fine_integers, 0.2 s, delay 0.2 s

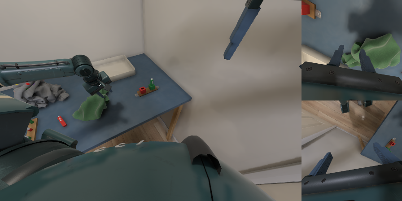R 337 -103 440, 0 0 -100, 0 100 0, 110. L 400 392 114, 27 7 -96, -85 48 -21, 42. Base. Head 20 50. Camera 101 27 534, 60 22 -77, 34 -94 0
33667,-10311,44010,-6,-31412,-49,11000,40049,39244,11363,-14777,24568,-1185,4223,0,0,0,3501,8724

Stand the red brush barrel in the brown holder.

33682,-10318,44001,-7,-31417,-36,11000,32458,47027,10426,-17152,25915,-3096,4223,2,-5,0,3483,8709
